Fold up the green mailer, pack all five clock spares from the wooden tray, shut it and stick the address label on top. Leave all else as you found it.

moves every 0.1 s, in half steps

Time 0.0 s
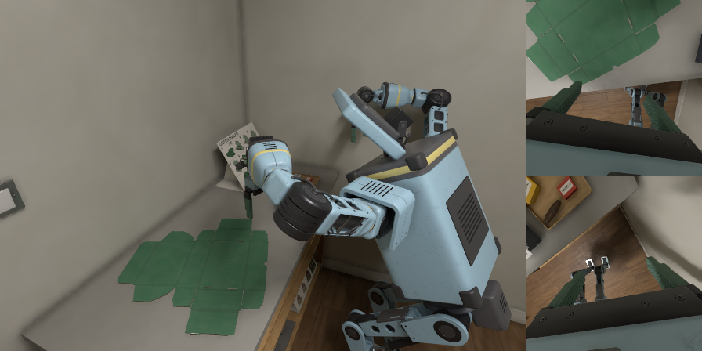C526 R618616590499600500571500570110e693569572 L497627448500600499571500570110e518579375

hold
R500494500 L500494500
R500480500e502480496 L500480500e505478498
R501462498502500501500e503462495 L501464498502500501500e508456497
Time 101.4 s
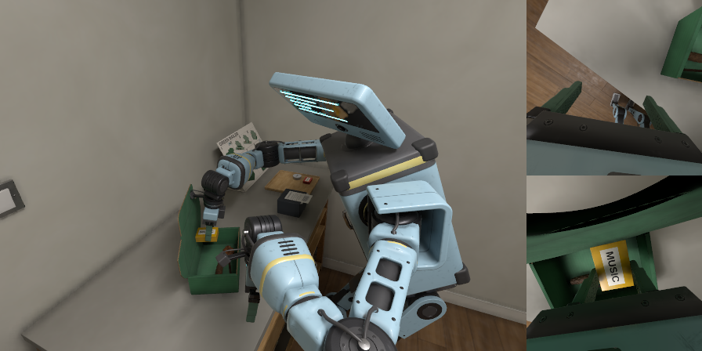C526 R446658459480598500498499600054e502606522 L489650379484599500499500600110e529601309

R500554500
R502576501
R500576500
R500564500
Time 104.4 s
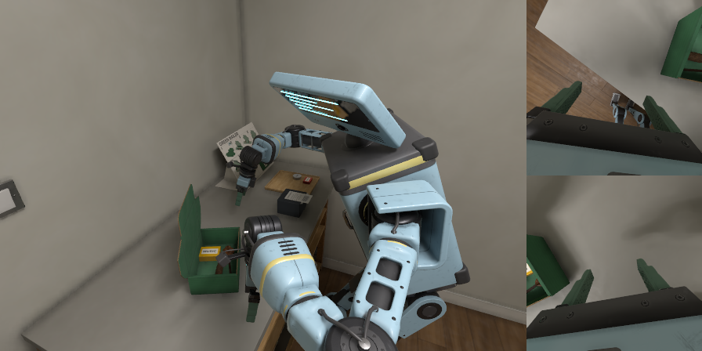C526 R472658521473596506520499598078e538605576 L489650379484599500499500600110e529600309

R577500576502506501500
R579500577500506500500
R579498577500506500500
R579500577502506501500
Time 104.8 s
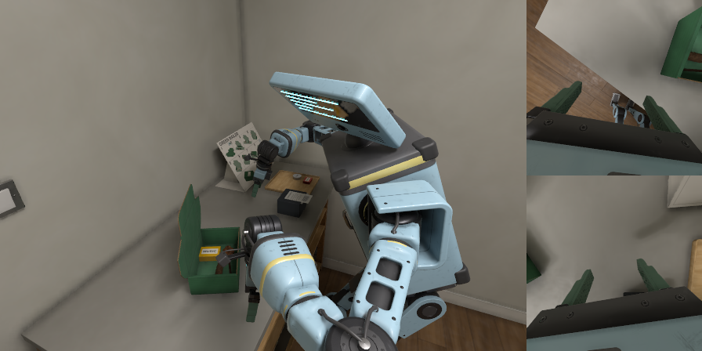C526 R490658539472596508524499597078e562602586 L489650379484599500499500600110e529600309

R578500578501506503500
R578500578499506502500
R579498577500506500500
R579498577502506501500e621472490
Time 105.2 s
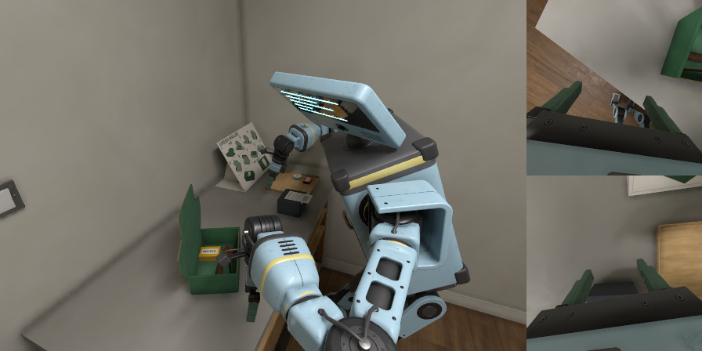C526 R507658556471595509529499596078e589596589 L489650379484599500499500600110e529600309

R579498577502506501500e618476480
R579500577500506500500e613478471
R578500578499508502500e604476462
R580500579501508503500e600476456
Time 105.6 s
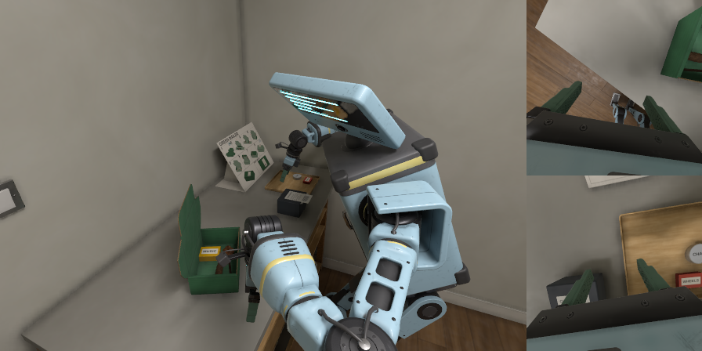C526 R524658573471595511534500594078e615590583 L489650379484599500499500600110e529601309

R579498577502506501500e587478455
R579500577500506500500e577482454
R579500577500506500500e566486453
R578498578501506503500e559488455
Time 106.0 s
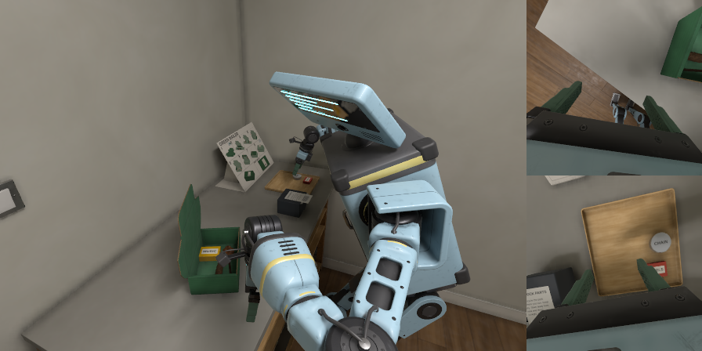C526 R542658590470595513538500593078e632586573 L489650379484599500499500600110e529600309

R579498577501506503500e551494457
R576506573502506501500e538500465
R562534562502504501500
R544556543500504500500
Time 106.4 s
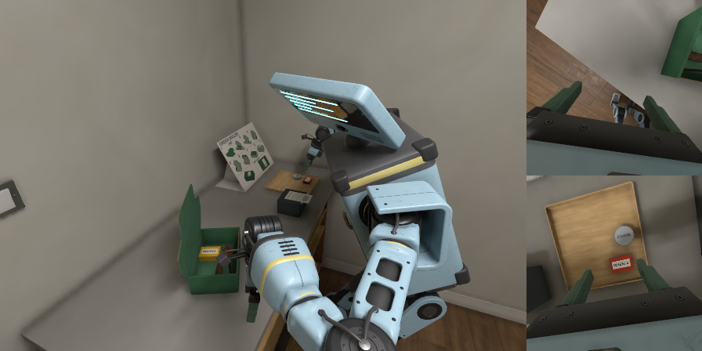C526 R556659605469594514541500591078e641586565 L489650379484599500499500600110e529601309

R525542523
hold
hold
hold
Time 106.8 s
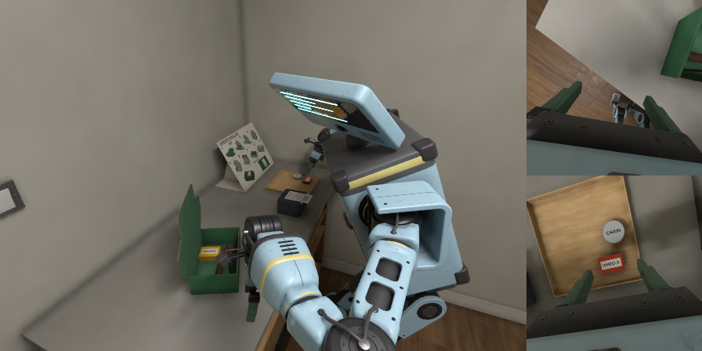C526 R560666609469594515542500591078e641587566 L489650379484599500499500600110e529601309

R499534493500492500500
R497566488500486500500e492522512
R498562490500490500500
R498544495
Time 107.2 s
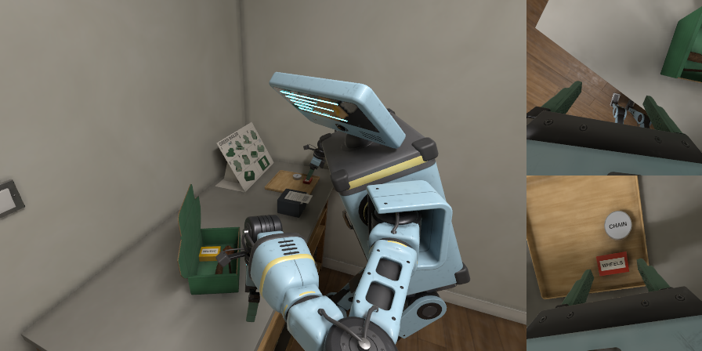C526 R560676607468594512536500593078e639591568 L489649379484599500499500600110e529600309

R501530498
R500520500
R500510500
hold
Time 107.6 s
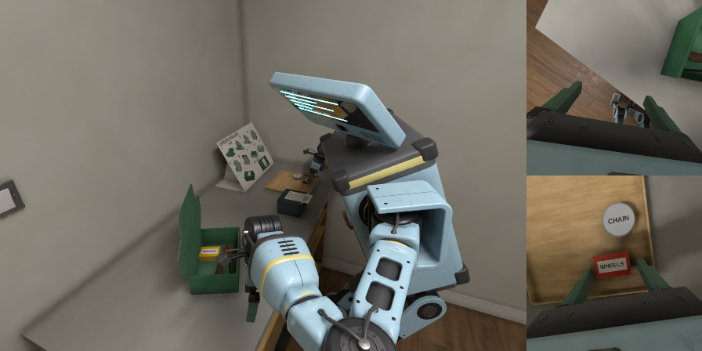C526 R560681607468594512536500593078e637592569 L489650379484599500499500600110e529600309

hold
R501500498500500500470
hold
R500500500
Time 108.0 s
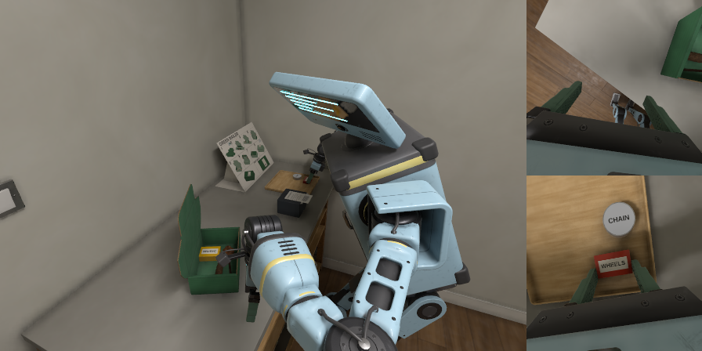C526 R560681607468594512536500593060e638592569 L489650379484599500499500600110e529600309

hold
hold
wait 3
R500454500e516490485
R498408499e524476476
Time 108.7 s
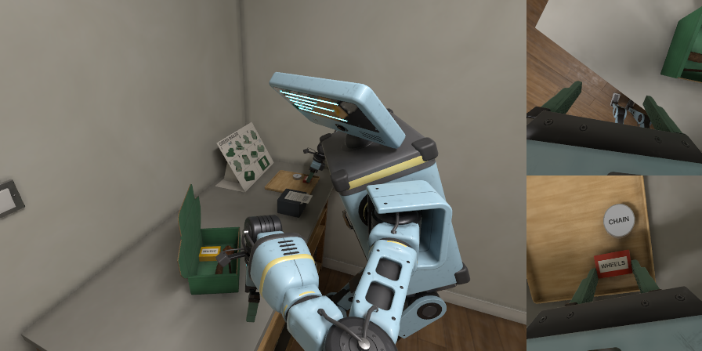C526 R560677607468594512536500593059e639591568 L489650379484599500499500600110e529601309

R495394496e522472477
R484402486500498500500e512474484
R460436464500496500500e496482500
R435470441500496500500e477490520
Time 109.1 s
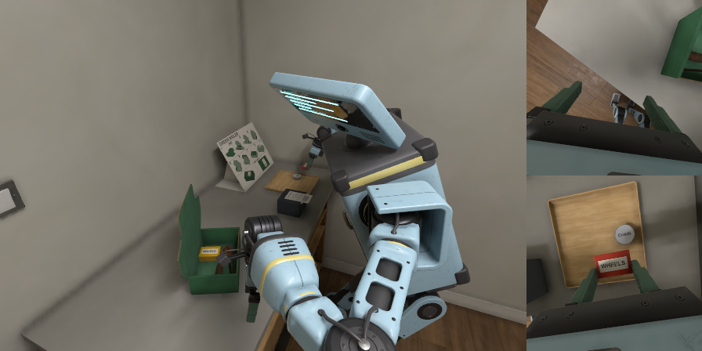C526 R556657603468594512535499594059e641585565 L489650379484599500499500600110e529601309

R423490429500494500500e462498533
R420498425500494500500e457504540
R423500424499494502500e447508542
R424500427499494502500e442512544
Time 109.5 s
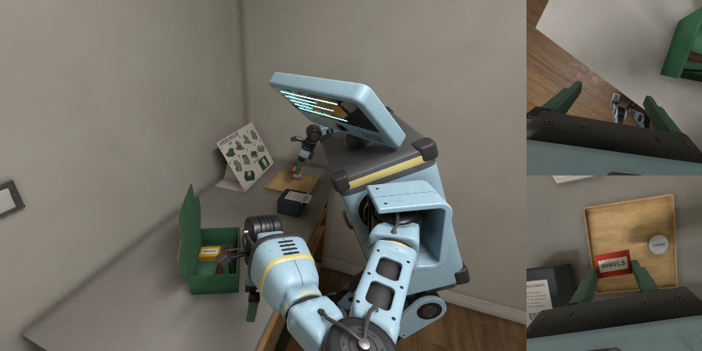C526 R539656586468594511531499595059e632586573 L489649379484599500499500600110e529600309

R422502426498494499500e429518549
R422500426498494499500e418520548
R423502424500494500500e411522545
R423502424499494502500
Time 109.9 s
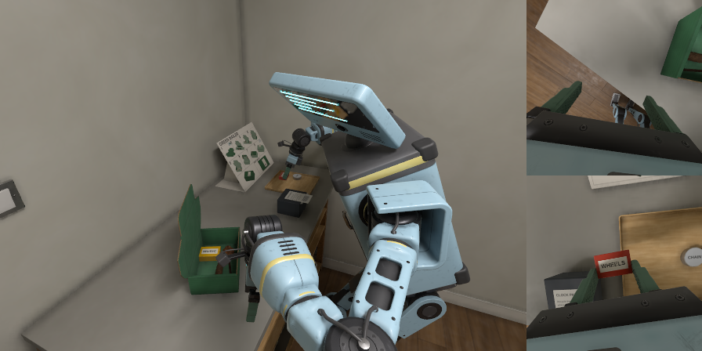C526 R524656572468594510527500596059e614590583 L489650379484599500499500600110e529601309

R423500424499494502500
R422500426500494500500
R422502426500494500500
R422500426500494500500
